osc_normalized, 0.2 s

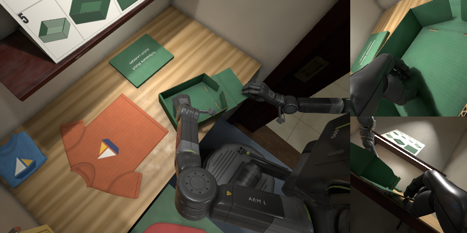R 352 -183 26, 81 30 -51, 47 18 86, 6, tips 15 39 121, 21 57 124, 4 63 124, -12 63 121, -28 62 109. L 529 79 17, 1 0 -100, -69 72 -1, 29, tips 14 -25 123, 21 -68 124, 4 -70 125, -13 -73 122, -28 -75 110. Base. Camera 368 413 857, 19 -31 -93, -76 -64 6

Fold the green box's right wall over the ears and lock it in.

[-0.008, 0.006, -0.025, 0.006, -0.013, -0.001, 0.97, -0.002, 0.021, -0.008, -0.001, -0.012, -0.003, 0.000, -0.016, -0.001, 0.000, -0.013, 0.001, 0.000, 0.000, 0.000, 0.000, 0.000, 0.000, 0.000, 0.000, 0.000, 0.27, 0.000, 0.000, 0.000, 0.000, 0.000, 0.000, 0.000, 0.000, 0.000, 0.000, 0.000, 0.000, 0.000, 0.000, 0.000, 0.000, 0.000, 0.000]
